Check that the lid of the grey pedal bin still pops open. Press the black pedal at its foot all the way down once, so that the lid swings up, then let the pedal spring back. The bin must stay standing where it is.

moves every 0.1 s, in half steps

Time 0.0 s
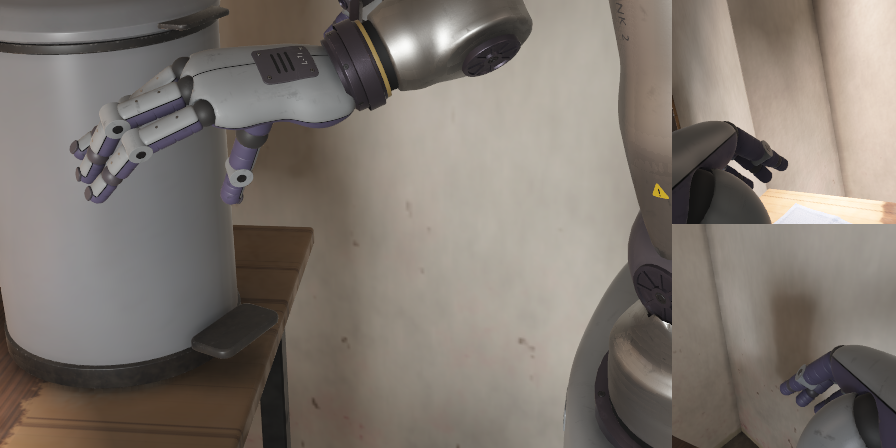C525 R503585545439579507501492600106t516488636i528615637m505616638r482616634 L471576436440578518573544553106t517512636i528385637m505384638r482384634

hold
Lt508496501i500496499m500499500
Lt540471501i501489495m500488499r500496499
Lt563438485i503473485m500473494r498484494
Lt555411463i504465476m500458482r497470485
Lt512405448i504469474m500461477r497470483
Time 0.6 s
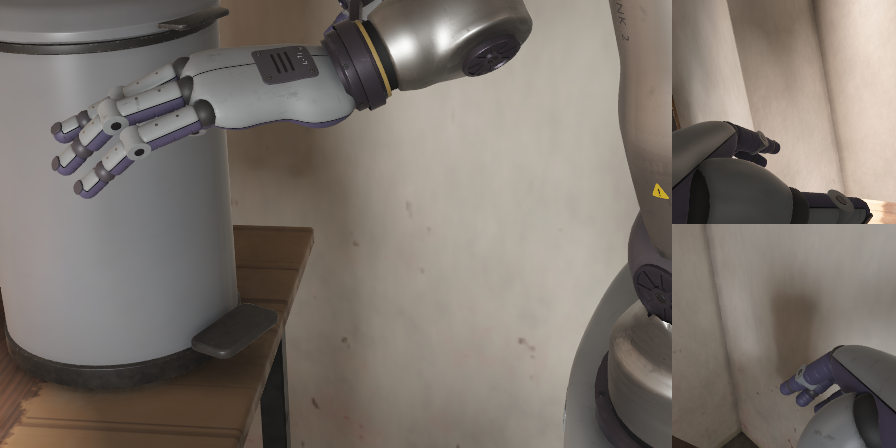C525 R503585545439579507501492600106t516488636i528615637m505616638r482616634 L471576436440578518573544553081t581455623i531359623m506357632r481368628

Lt484433460m500477484r498478484
Li500497496m500491492r499488490
Lt487489495i499506507m500499499r499493493
Lt495506506i496532525m500525518r501506506
Lt492523513i493566532m500579525r505549524
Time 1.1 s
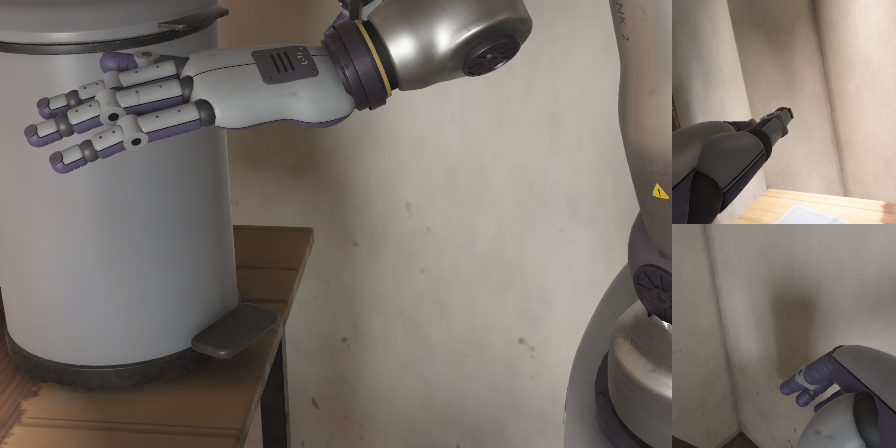C525 R503585545439579507501492600106t516488636i528615637m505616638r482616634 L471576436440578518573544553027t564390586i532353618m506339620r478345612

Lt481539512i491588521m500611499r509603508
Lt468548501i493572505m500599465r509609473
Lt470540493
Lm500518477
Lt488509494i500501500m500504491r500506490
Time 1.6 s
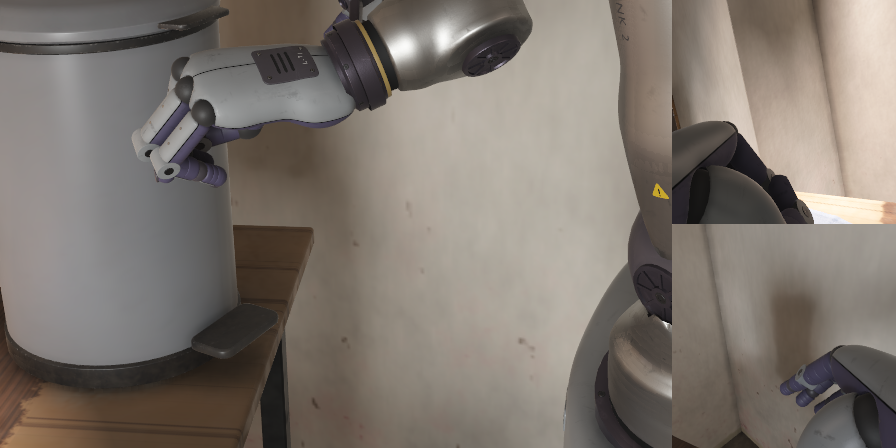C525 R503585545439579507501492600106t516488636i528615637m505616638r482616634 L471576436440578518573544553000t534446595i522453635m505462602r489466598

Lt492504495i500497501r500503491
L504510509499502498500t492503496i500496501m500501498
L512524524497506495500t498502498
L518542539497508492500t497502497
L521556551496512491500t498500498i500502499
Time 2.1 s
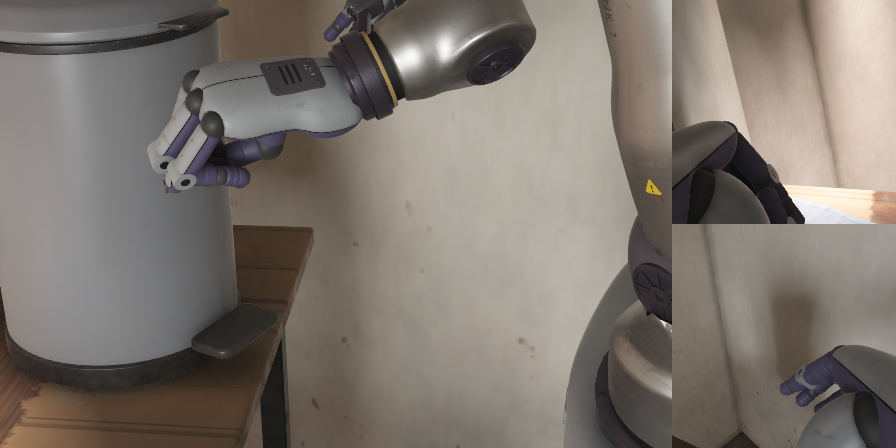C525 R503585545439579507501492600106t516488636i528615637m505616638r482616634 L473581441443580519576542549000t525452590i522448636m505464599r489469589

L524566559494514487500
L526574565494514487500
L523578567494516487500i500501500
L519580568492516486500
L512582565494516485500
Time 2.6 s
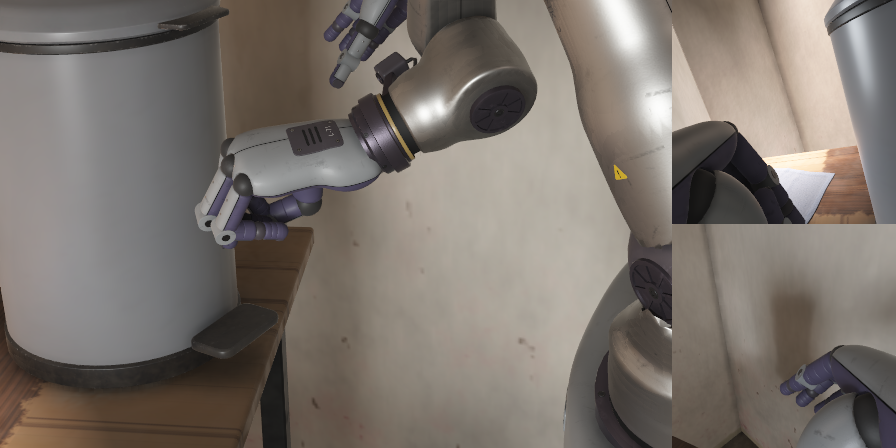C525 R503585545439579507501492600106t516488636i528615637m506616638r482616634 L480602459455587520586536535000t524452588i522451636m505464599r489469589

L506584564494516485500
L500580556494516487500i500499501
L493572549495514489500
L488560538496512491500i500498501
L484546526497508492500
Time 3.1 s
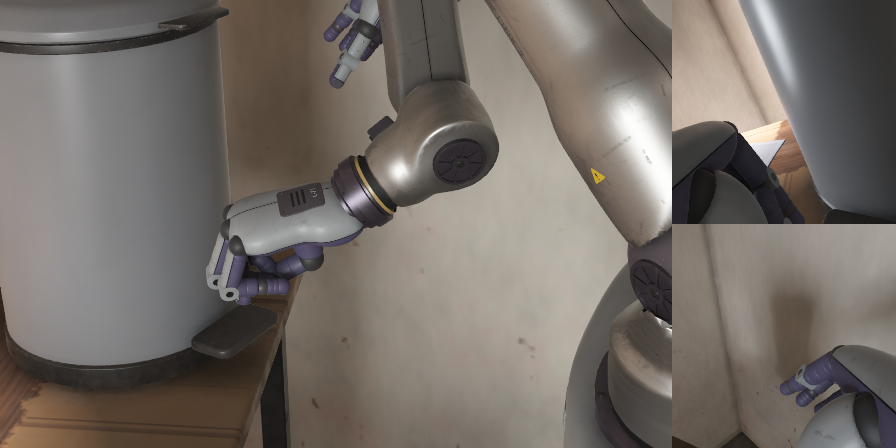C525 R503585545439579507501492600106t516488636i528615637m505616638r482616634 L480621473468592520593528523000t524452588i522449637m506464599r489469589

L486534518498506494500
L488524511499506496500
L492512506
hold
hold
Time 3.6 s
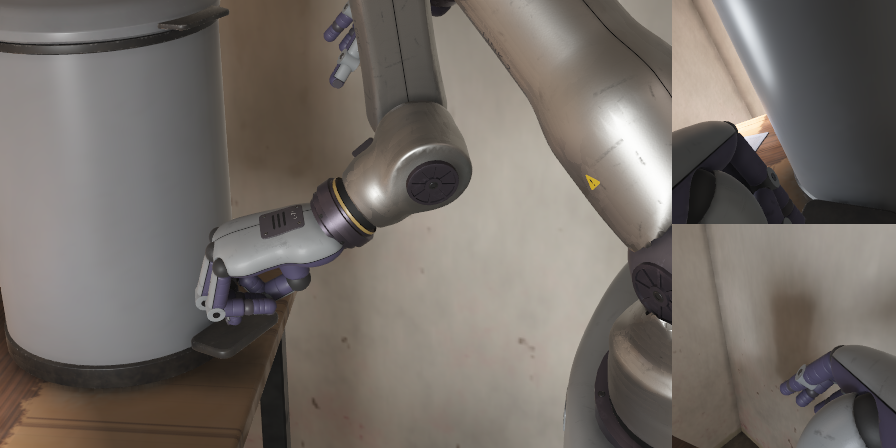C525 R503585545439579507501492600106t516488636i528615637m506616638r482616634 L477629477472594521595524518000t524452588i522449637m506464599r489469589

L501500502
L501502509
L501506519
L501512529
L501518533
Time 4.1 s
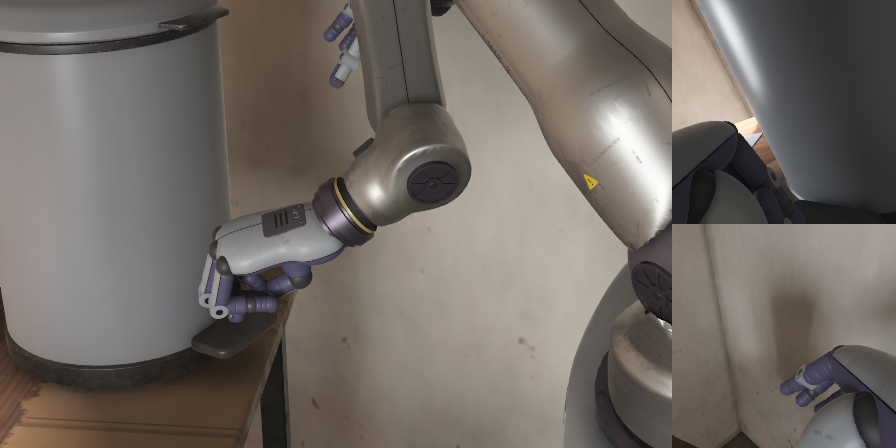C525 R503585545439579507501492600106t516488636i528615637m505616638r482616634 L477630480472594521595524518000t524452588i522449637m506464599r489469589

L501520526
L500520514
L499522506500500500500
L500522500
L502528499
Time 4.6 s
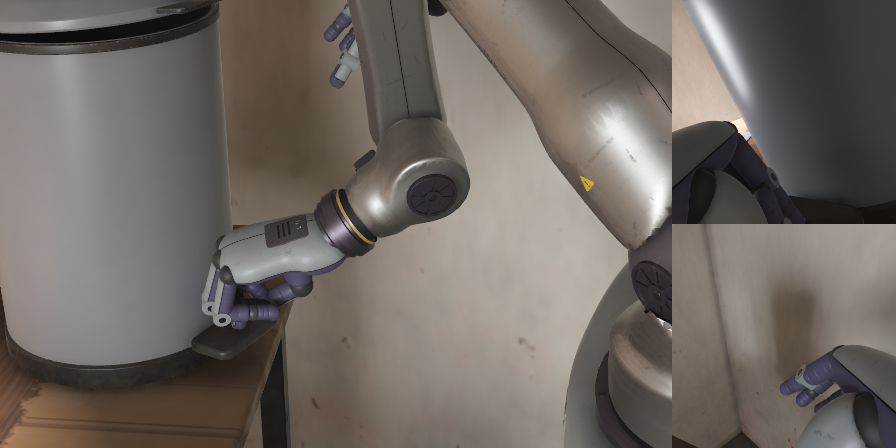C525 R503585545439579507501492600106t516488636i528615637m506616638r482616634 L477635484471593521595525518000t524452588i522450637m505464599r489469589

L502536499i500498501
L500540500
L500542500
L503542500i500497501
L503540500
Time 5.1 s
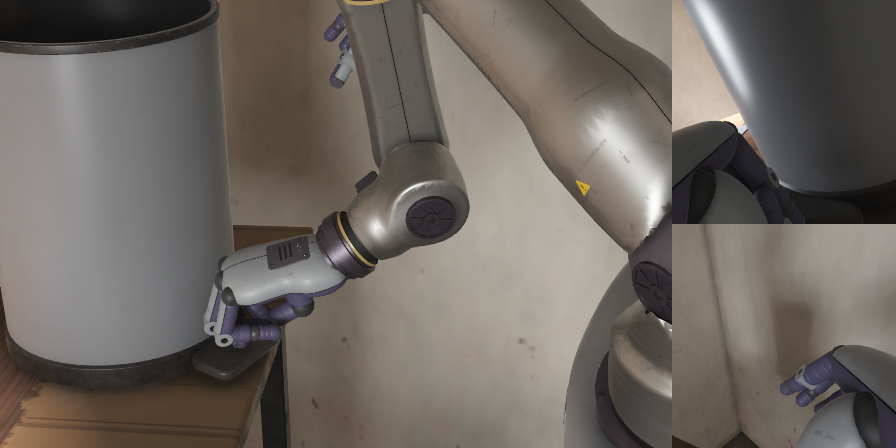C525 R503585545439579507501492600106t516488636i528615637m505616638r482616634 L477640484471593521595525518000t524452588i522449637m505464599r489469589

L500534500i500497501
L500528500
hold
hold
Li500496501
L502522499
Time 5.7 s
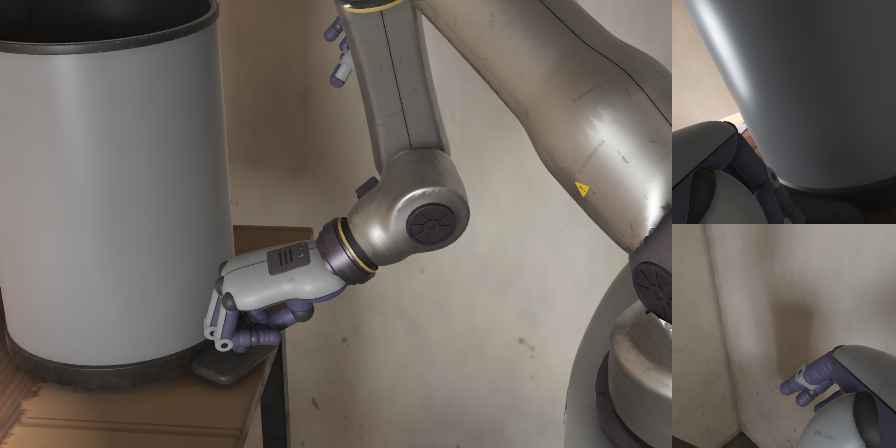C525 R503585545439579507501492600106t516488636i528615637m506616638r482616634 L477641484470593521595526518000t524452588i522449637m505464599r489469589

L502512499
L502500499i500496501
L500490500
L498480501
L500474500
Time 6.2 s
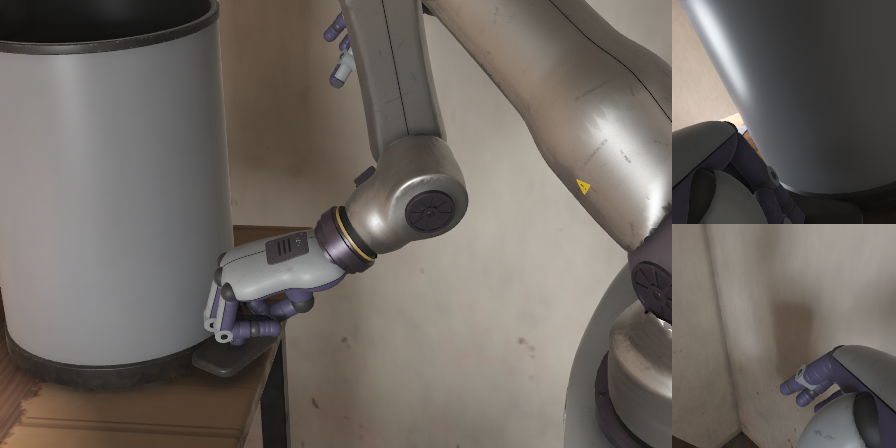C525 R503585545439579507501492600106t516488636i528615637m505616638r482616634 L477638484472594521595524518000t524452588i523446638m506464599r489469589

L500472500i500501500
L500474500
L502472499
L504468495i500502499
L511464487
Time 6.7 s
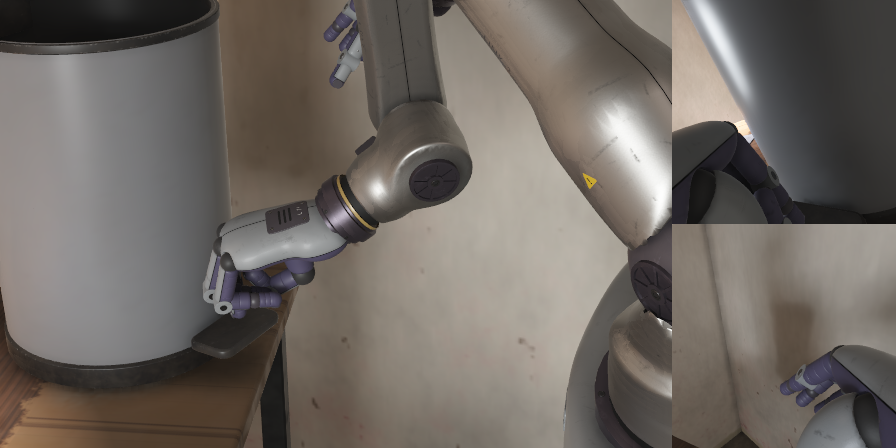C525 R503585545439579507501492600106t516488636i528615637m505616638r482616634 L478631484472594521595524518000t524452588i523447637m505464599r489469589

L519454482
L526446474i500501500
L534442461i500502500
L539446451i500501500
L542452446i500499500
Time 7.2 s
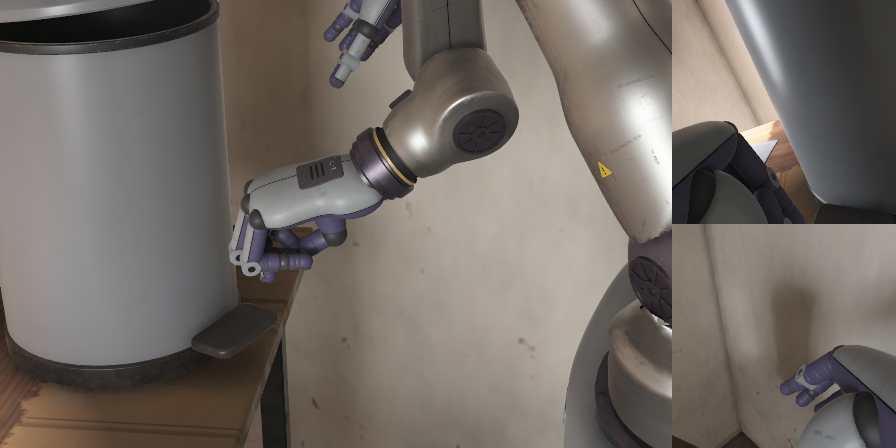C525 R503585545439579507501492600106t516488636i528615637m505616638r482616634 L487615473472594521595524518000t524452588i522449637m506464599r489469589

L541460447
L538468453
L529478465
L520486473
L513492484
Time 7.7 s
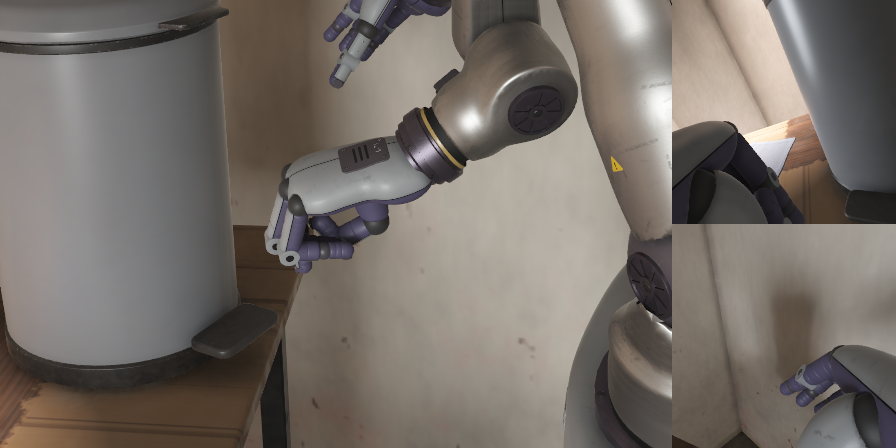C525 R503585545439579507501492600106t516488636i528615637m505616638r482616634 L495609463472594521595524518000t524452588i522448637m505464599r489469589

hold
hold
hold
Lt499500502i500497501m500500501
Lt498502519i502481504m500493507r500498505
Lt496520542i503464505m500476527r499487524
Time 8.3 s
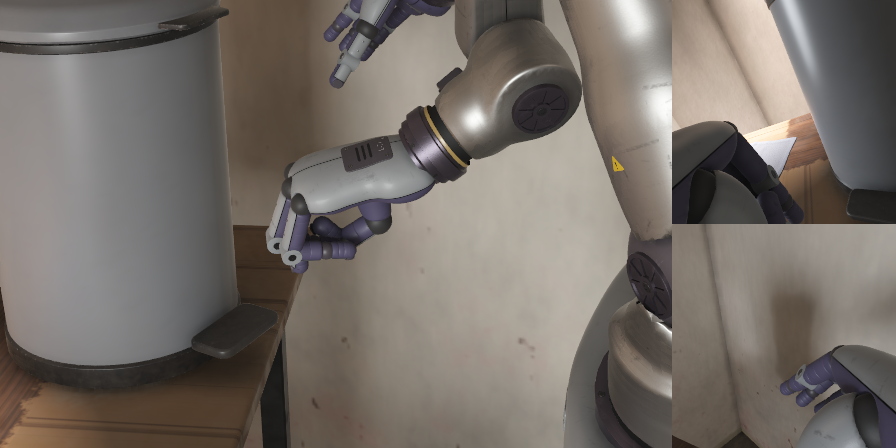C525 R503585545439579507501492600106t516488636i528615637m505616638r482616634 L496608463472594521595524518000t523451593i523443639m506462600r489469590

Lt494545544i504453501m500446537r497457543
L499500498t495556527i504458497m500437529r494425538
Lt498538508r494431520
L500500500t499520499i501486497
Lt500508498m500485499r498484498
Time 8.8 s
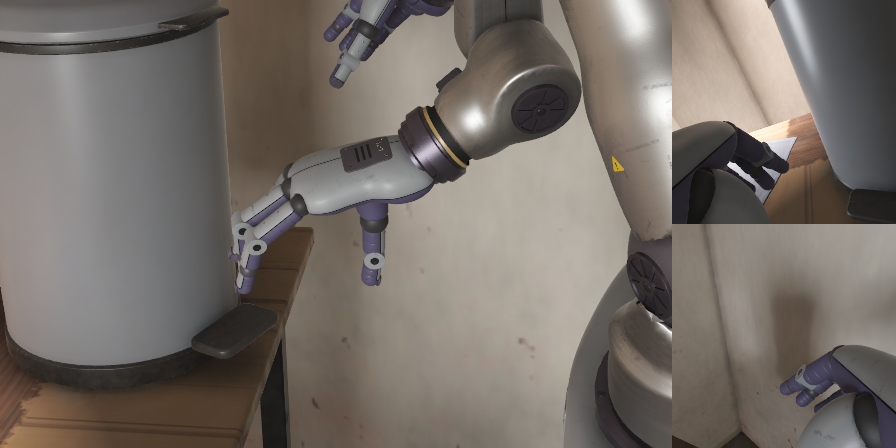C525 R503585545439579507501492600106t516488636i528615637m506616638r482616634 L495608462472594521595524518100t517507637i528388638m506394638r483389635

Lm500490500r499495499
hold
hold
Lt500501500
hold
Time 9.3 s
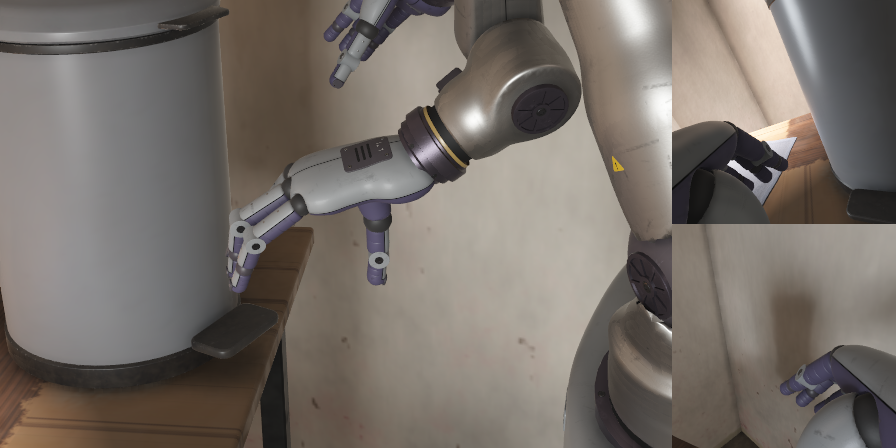C525 R503585545439579507501492600106t516488636i528615637m505616638r482616634 L496608462472594521595524518106t517512635i528385637m506384638r482385634

hold
hold
hold
hold
hold
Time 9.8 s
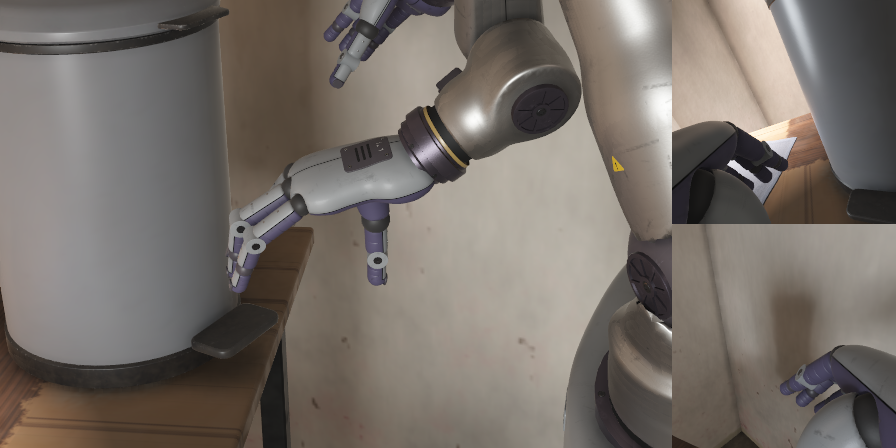C525 R503585545439579507501492600106t516488636i528615637m506616638r482616634 L496608462472594521595524518106t517513636i528385637m505384638r482385634

done
